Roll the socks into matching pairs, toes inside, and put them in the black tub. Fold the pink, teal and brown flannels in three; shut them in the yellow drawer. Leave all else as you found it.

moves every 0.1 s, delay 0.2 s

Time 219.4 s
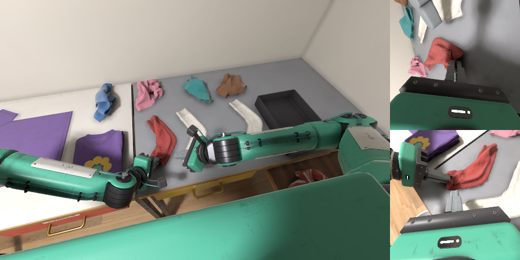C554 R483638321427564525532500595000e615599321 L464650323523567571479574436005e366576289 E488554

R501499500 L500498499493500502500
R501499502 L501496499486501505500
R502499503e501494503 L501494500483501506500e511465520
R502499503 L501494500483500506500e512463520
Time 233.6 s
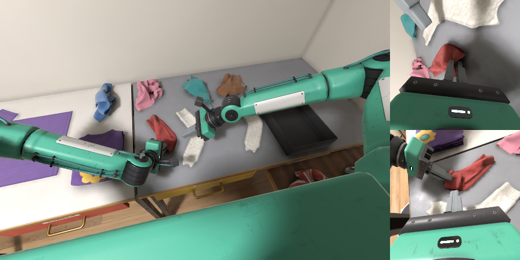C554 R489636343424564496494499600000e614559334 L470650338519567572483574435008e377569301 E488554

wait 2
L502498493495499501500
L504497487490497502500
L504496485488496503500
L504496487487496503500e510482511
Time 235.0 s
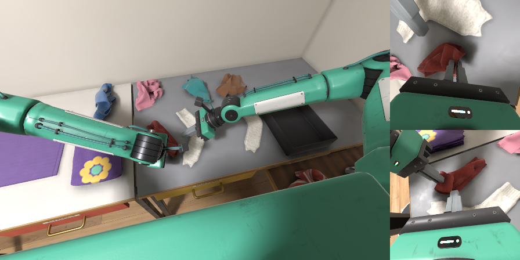C554 R489636342424564495494500600000e614560334 L472646330505592540488540409008e385556308 E488554

L498491507483492500500
L498491507483492500500
R499499498500499500500 L499492507482492500500
R499499499500498501500 L499493507483492500500e509501505
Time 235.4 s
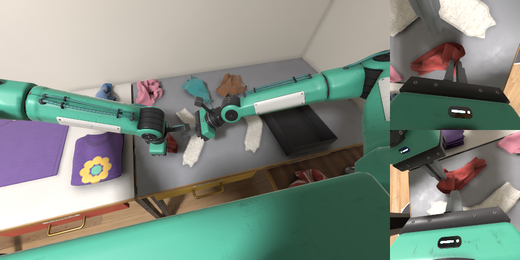C554 R489636342424564495494500600000e614560334 L472642333502599517500517401007e387551309 E488554

R500499499500498500500 L498495507484493499500e507503504
R500499499500498500500 L498495507485494498500
R499499500500498500500 L498495506485494497500
R499499500500498500500 L498496507485494497500
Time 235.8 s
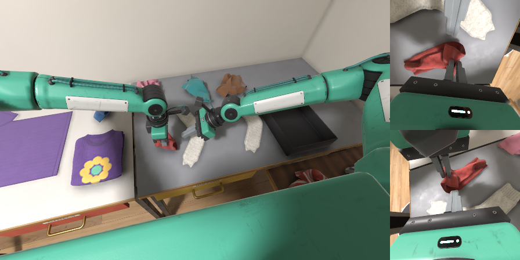C554 R489636342423564494492500600000e615561333 L471640336501600495510495401007e389551310 E488554

R499498500500498500500 L499496508485495497500
R499499501500498500500 L499497508485495497500
R499499502500498500500 L498497508485494497500
R499499501500498500500 L498498508485494497500
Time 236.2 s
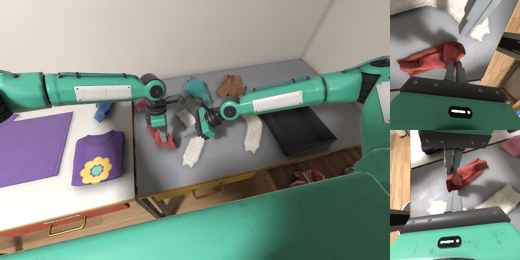C554 R489637343424564491488500599000e615563333 L471639340507595470518469407007e391556311 E488554

R499498501500498500500 L498500509486494497500
R499498502500498500500 L498501510488494496500
R499499503500498500500 L498502510488494496500
R499499503500498500500 L498502510488494496500
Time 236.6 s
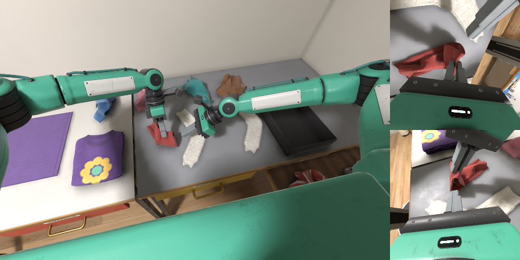C554 R489637344424564489485500599000e615565333 L470638344515586451524448418007e395563313 E488554

R499499502500497500500 L498503508488494495500e514515505
R499498502 L498503506488494495500
R499498503501498500500 L499504504491495497500
R498497504501498500500 L499504502494496498500
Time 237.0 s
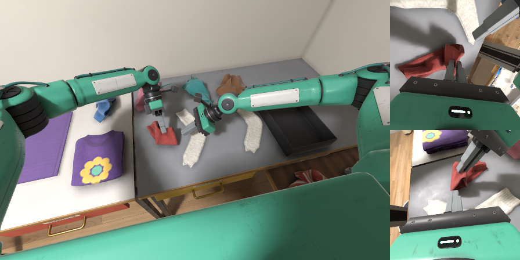C554 R488636346424564486482500598000e615567332 L470639349525574438527433431007e400569314 E488554

R498498503500498500500 L499505500495497498500
R499498503500498500500 L499505500495497497500
R499499503500498500500 L499506500495497497500
R499499503500498500500 L499506500496497498500
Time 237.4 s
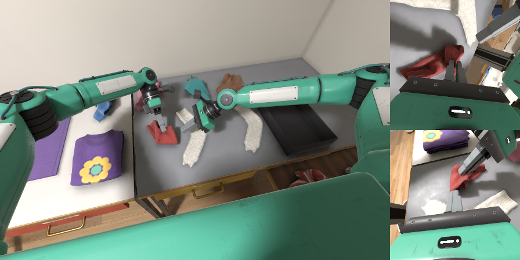C554 R488635348425564484479500598000e614568333 L469641351532566432528425441007e403573314 E488554

L500504499497498499500
R499499500
hold
hold
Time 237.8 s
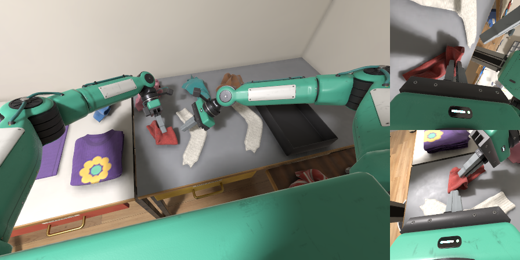C554 R488635349425564482477500597000e614569333 L469643351537560429528420447007e404577314 E488554

hold
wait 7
R493499498500498500500 L497499497500498500500
R486500497500496500500 L495500495500496500500
R482500497500496499500e482502510 L494500495500495500500
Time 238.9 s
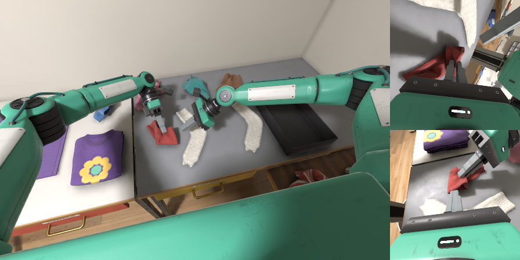C554 R488635349425564482477500597000e613569333 L469643351537560429528420447007e404577314 E488554

R483501497500496499500e483502509 L494500495500495500500
R486501497501497500500e485504507 L495500495500495500500
R487502497500497501500e486506506 L496500495500495500500
R488502497500496500500 L497500496500495500500
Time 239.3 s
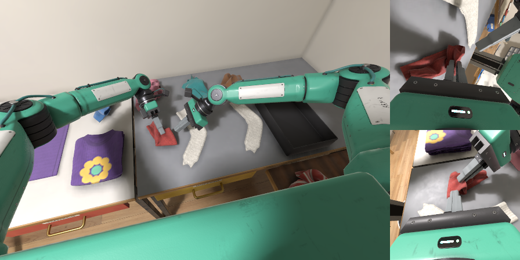C554 R481636349427564477471500596000e607570336 L467644349542560432532420449007e399578312 E488554

R490503498500496500500 L497500497500494499500
R491503498500496500500 L498499497500494499500
R492504498500497500500 L498499498500495500500
R493504497
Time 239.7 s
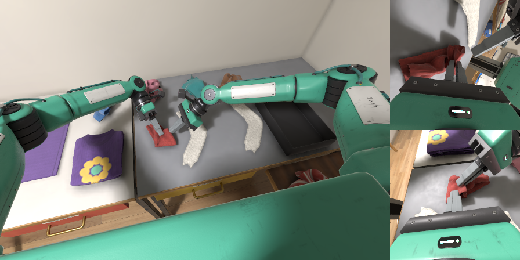C554 R476637348428564473465500594000e602572339 L466644348548560436536420452007e394578309 E488554

R495506498501499500500
R496509499
R496511498500500500500
R496513498
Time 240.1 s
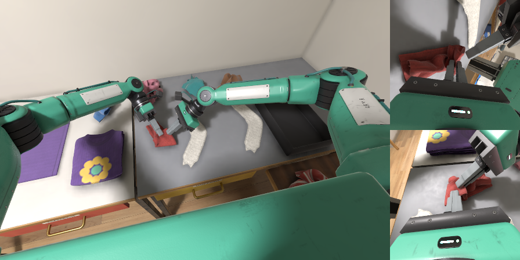C554 R473640348429564472463499593000e599575340 L466644348550560437537420453007e392578308 E488554

R497512499
R499507499
R500502499
hold
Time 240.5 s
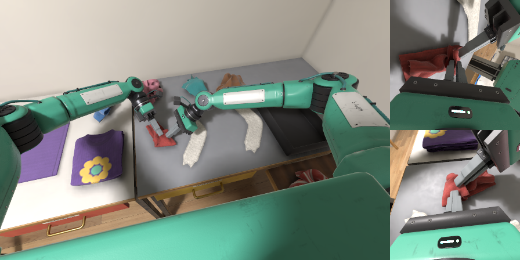C554 R472645347429564472463500593000e597578339 L466644348550560437537420453007e392578308 E488554

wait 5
L501498498501500501503
L501497498502500501511
L501497498502500501500
L500497498502500502503
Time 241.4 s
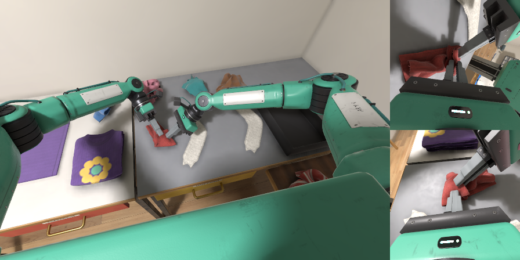C554 R472645347429564472463500593000e597579339 L466644348549561438538421452010e392578308 E488554

L498495501503500503500
L496493503505500504503e498487502
L495492506506500505500
L493490507506500505500
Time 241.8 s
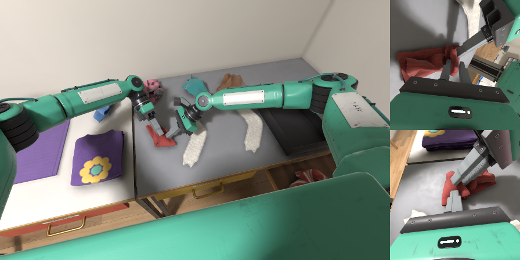C554 R472645347429564472463500593000e597579339 L466643348548564440540423450021e390576308 E488554

L494490507506500505500
L495491504507500505508
L498491500510501507500
L500492497513502509505
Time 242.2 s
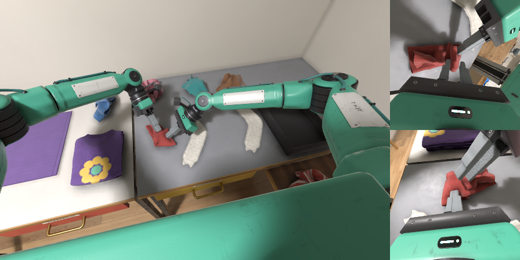C554 R472645347429564472463500593000e596579339 L463639351543573446545431443024e389569308 E488554

L503492494515503510500e496476500
L504493491515503510505e495474499
Re499499501 L505493489515503510500
L505494488514503510505
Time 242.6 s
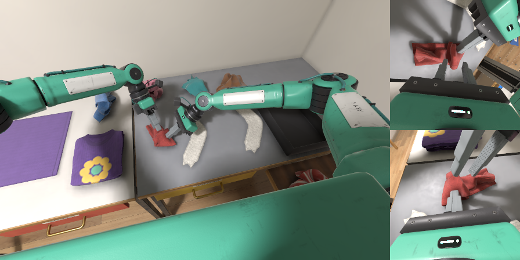C554 R472646347429564472463500593000e597579339 L463637351532586459551448431037e386561308 E488554

L505492488514503510500
L505496487514503510505
L506496489515503510500
L505497489515503510500
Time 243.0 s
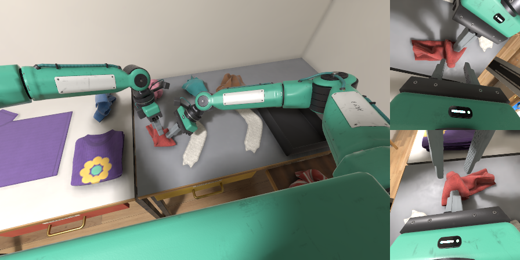C554 R472646347429564472463500593000e596578340 L465634346516596478553472420047e385549307 E488554

L504499489515503510500
L504501489515503509500
L505502490515502509500
L505503490515502508500
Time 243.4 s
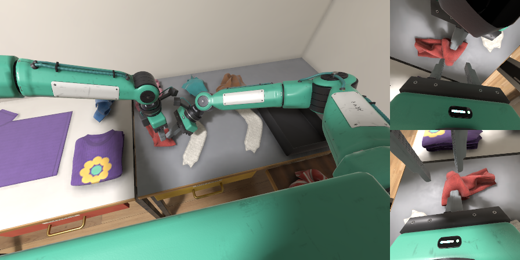C554 R472646347429564472463500593000e596578340 L467633342501600499552499414052e388540309 E488554

L505505490515503508500
L504506490515503508503e523494510
L503506491515502508500
L503506492515502508500
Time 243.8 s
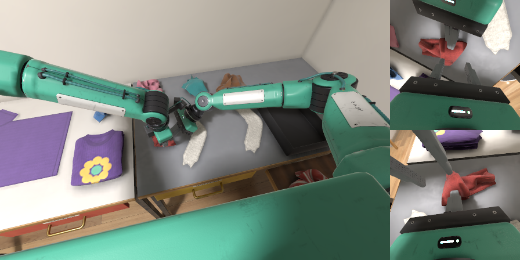C554 R472646347429564472463500593000e596578340 L469635338489597522547524415052e395536312 E488554

L503507494515502509500
L502507496515503508500
L501507497513502507500
L499507499511500505500
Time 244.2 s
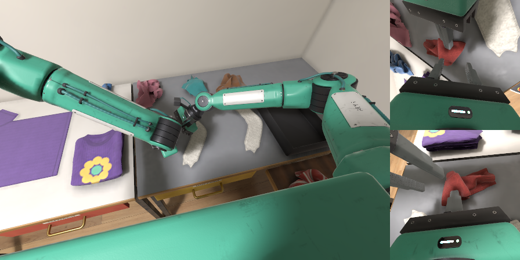C554 R472646347429564472463500593000e596578340 L471638335479588543540548422055e407536317 E488554

L498508502510500505500
L497510503510500505500e519511506
L497511504510500505500
L497510505509500504500
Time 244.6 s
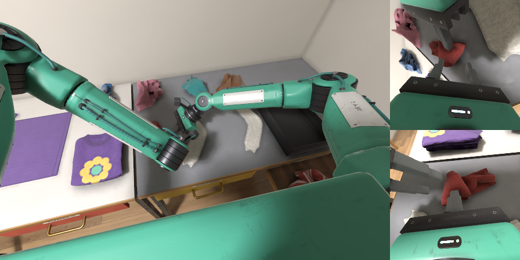C554 R472646347429564472463500593000e596578340 L471641335472576558533565431055e416541320 E488554

L498506503505500502500
L499502500502500501500
hold
hold
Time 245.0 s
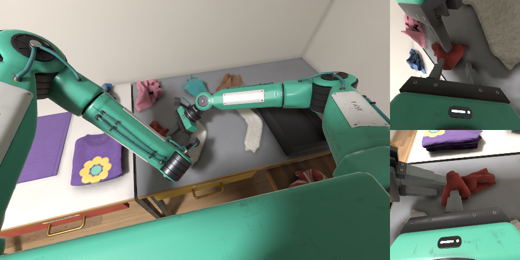C554 R472645347429564472463500593000e596578340 L470645337469568567529574439054e422545322 E488554

L498501502500500500496e494502500
L496502505e488506499
L495502507500499500495e486510498
L496501505e488509498
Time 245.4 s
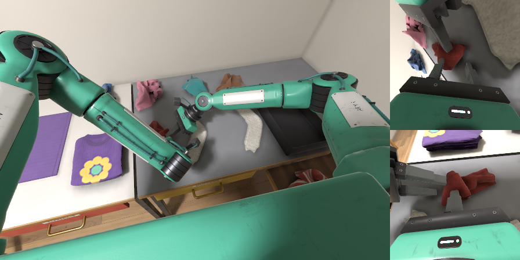C554 R472646348429564472463500593000e596579340 L470646337468567567529574440051e422546322 E488554

L496501506500500500496e490506498
L497501506
L498501504501500499495
L497502504501500500500e492507499
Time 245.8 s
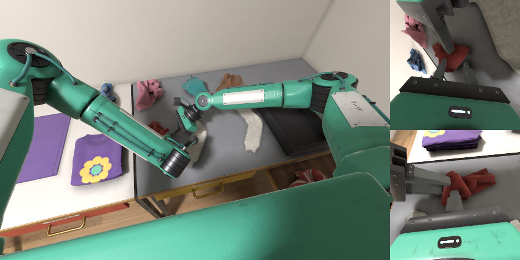C554 R472645348429564472463500593000e596578340 L468646340467567567529574439042e417549321 E488554

L498502502500500500495e492508498
L498503502
L498503502500500500495
L498503503
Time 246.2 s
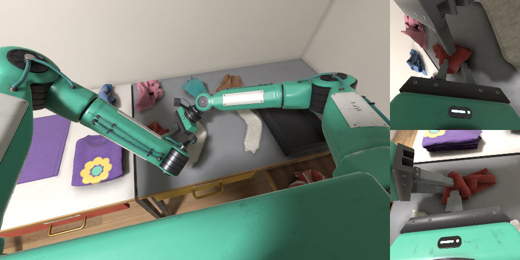C554 R472646348428564472463500593000e596579340 L467648342468567567529574440032e415552321 E488554

Re499502499 L498503502501501500495e495506499
L498503503e492508499
L498502502500500500495e494506499
hold
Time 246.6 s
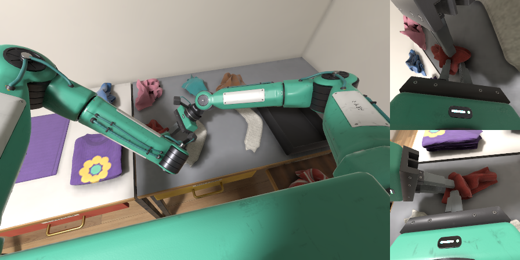C554 R472645348429564472463500593000e596578340 L467648343468567567529574440022e414552321 E488554

L499500500500500500495
hold
L499499499501500500497
hold
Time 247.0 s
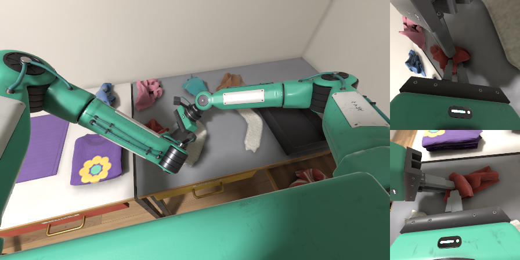C554 R472645348429564472463500593000e596578340 L467648343468567567529574439012e413553320 E488554

L500499499500500499497
R500498499
R503494500 L500499499500500500500
R505489501
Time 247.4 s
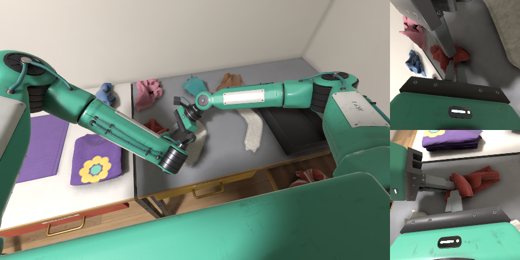C554 R472645347429564472463500593000e596578340 L467648343468567567529575440006e413554320 E488554

R507487501
R508488502e505492499
R508490504500499500500
R509491505 L500499499499500500500
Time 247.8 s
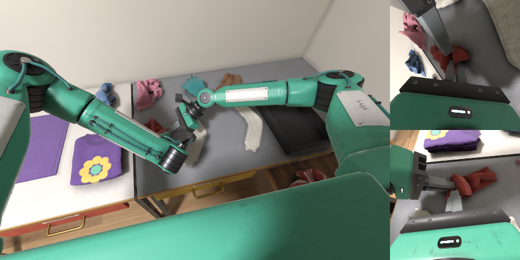C554 R474641348428564472463500593000e599576339 L467648343468567567529574440006e413553320 E488554

R510493506500498500500 L500499498495499497500
R511492508 L501497496491499495500
R511493509500498500500 L502496494488499493500
R510493509500498500500 L503495493487498493500
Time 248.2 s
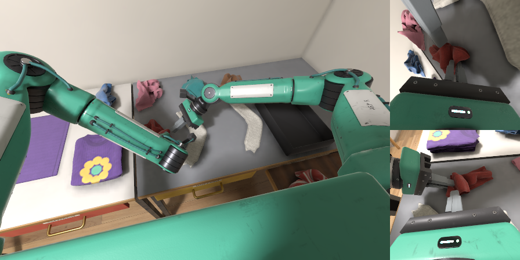C554 R478639351429564471461500592000e602575338 L467649343469570565530572438006e411554320 E488554

R509494508500498500500 L504494493487498494500
R507495508500498500500 L504493493488499494500
R505496507500498500500 L503493494488499493500
R503497505 L502493496487498493500
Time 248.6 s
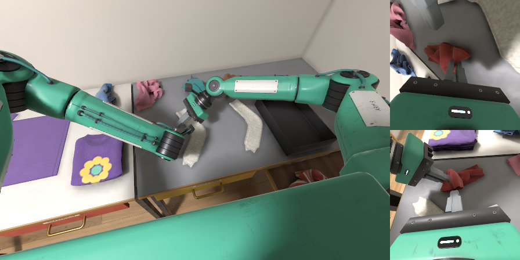C554 R483636355430564469459500591000e604575337 L468647341474583550538556427006e405551317 E488554

R501498504500499499500 L499493498486498493500e485493493
R499499503 L498492500486498492500
R498499502501499500500 L496491503486497491500
R498499502 L495491505485497491500
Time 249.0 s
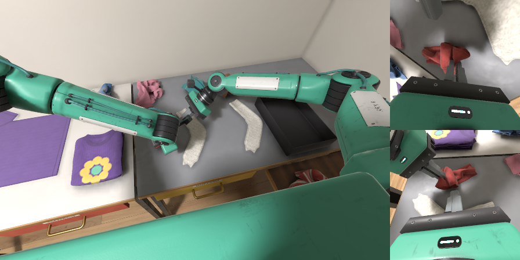C554 R485635358431564467457500590000e604575337 L469644339482593532545537419006e398548315 E488554

R499499502 L494491507485497491500
R499499502 L494491507486497491500
R499499502e495499503 L493492507486497491500
R498499502500499500500e494499503 L493493507486497491500
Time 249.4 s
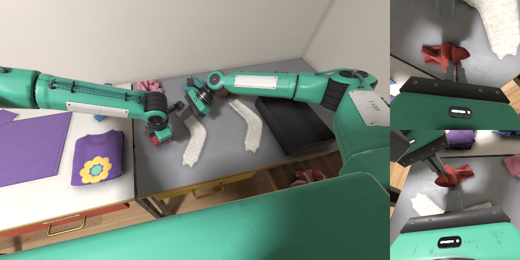C554 R484635359431564467456499590000e603575337 L468641342494599511552512415006e390548311 E488554

R499499503 L494495507486498491500
R499500502 L494496507487498491500
R499499502 L494496507488497491500
R499498502 L494496508488497491500
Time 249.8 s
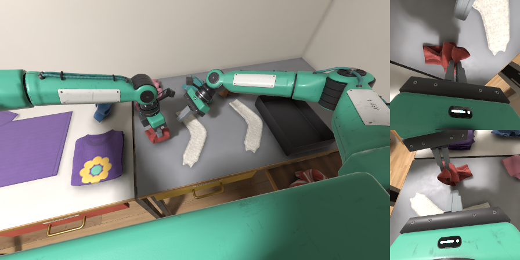C554 R484635361431564466455500589000e602575338 L465638345507599490555488418006e385551308 E488554

R499499501500499500500 L493497508488497491500
R499499501 L492497508488497491500e501514500
R500499501 L493498508488497491500e503513501
R500499501 L493498508488497491500
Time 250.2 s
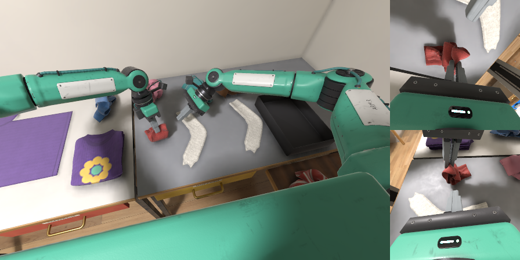C554 R484635362431564466455500589000e601575338 L463637349519595475556468423006e383558306 E488554

R499499501 L493500508489498491500
L492500510490498492500
R499499500500499500500 L492502510490498492500
L492503510491497492500
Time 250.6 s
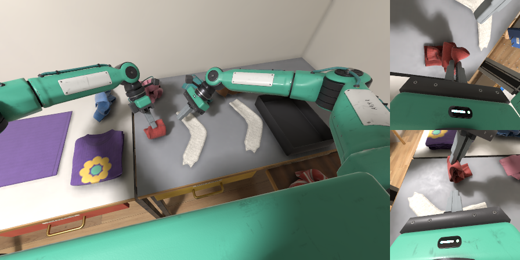C554 R483635363432564465455500589000e600575339 L460636353533585460553448433006e384563306 E488554

L493504508491497492500
L495504506491498493500
L497504504493499494500
L498504502495499495500
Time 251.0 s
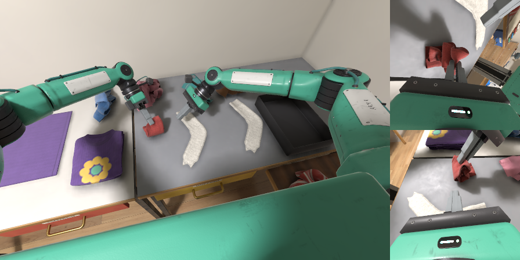C554 R483635363432564465454500589000e600575339 L456637358546573449547431445006e388571307 E488554

L499504500496499496500
L499505499496499497500
L499505500496499497500
L499506500496499497500
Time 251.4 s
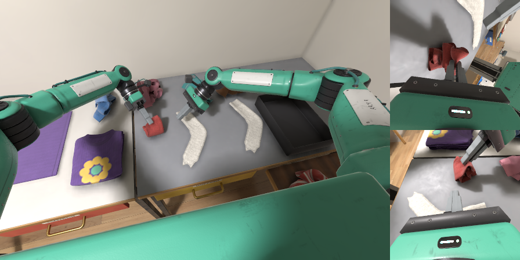C554 R483635363432564465454500589000e600575339 L455639360551565444543424452006e391576308 E488554

L500504499498500498500
hold
hold
hold
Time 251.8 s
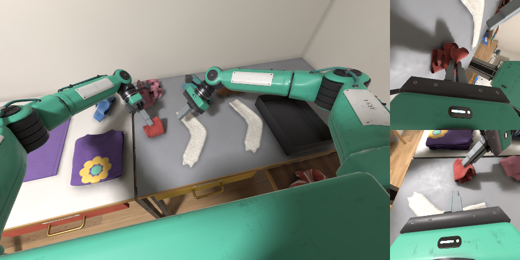C554 R483635363432564465454500589000e600575339 L455642360555559441540419457006e394579309 E488554

hold
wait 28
L500499498500500500490
L498501497
L496502497
